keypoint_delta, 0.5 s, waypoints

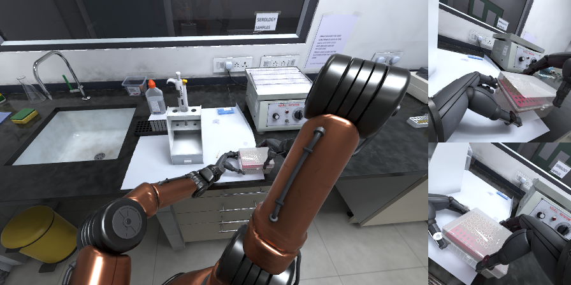R 185 549 480, -36 93 5, -9 -9 99, 81, tips 14 -11 103, 18 88 104, 3 86 106, -11 86 102. L 105 584 474, 93 34 12, 10 10 -99, 79, tips 13 7 104, 17 -88 104, 3 -82 106, -11 -78 102. Camera 613, 0 70 71, 100 0 0

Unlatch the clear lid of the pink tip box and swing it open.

R498501504500497504504504484t500545499i499472504m501483500r501491501 L500499500498503516501503486t501453497i501520504m500520498r500500500
